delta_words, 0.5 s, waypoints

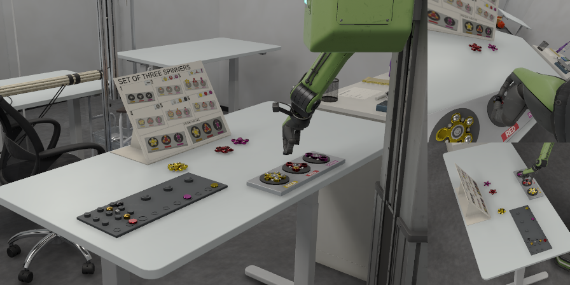R 220 598 1690, -9 99 -7, -2 7 100, 7, tips 18 31 107, 18 61 108, 7 45 63, -10 43 56. Camera 668, 0 32 95, 100 0 0

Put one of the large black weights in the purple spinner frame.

R right 110 down 19 away 67 tipaway 3 cw 16 tipleft 1 close 7t500504498i501494497m500499501r500500501
